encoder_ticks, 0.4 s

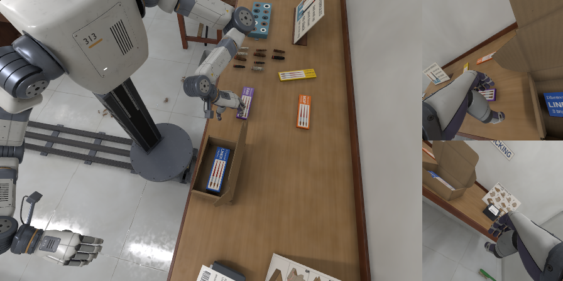R joints -28 36 43 112 87 -66 -47, 389 -456 974, 30 16 -94, 84 43 34, 21, tips 15 29 124, 21 64 126, 4 64 126, -13 65 122, -27 67 109. L joints 54 38 -85 123 24 -115 125, 443 174 927, 6 2 -100, -66 -75 -5, 70, tips 15 -4 125, 21 -89 126, 4 -89 125, -12 -90 121, -27 -90 109. Torso joints 783. Base. Camera 682 -225 1676, -28 32 -90, 79 61 -3
1732,2459,2543,3326,3041,1300,1508,21,15,29,124,21,64,126,4,64,126,-13,65,122,-27,67,109,2665,2480,1085,3449,2323,739,3471,70,15,-4,125,21,-89,126,4,-89,125,-12,-90,121,-27,-90,109,783,0,0,2048

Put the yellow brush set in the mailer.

1732,2460,2542,3327,3040,1300,1510,21,15,29,124,21,64,126,4,65,126,-12,64,122,-27,67,109,2643,2607,1133,3429,2362,754,3566,70,15,-5,125,21,-89,126,4,-89,125,-12,-90,121,-27,-92,108,783,0,0,2048
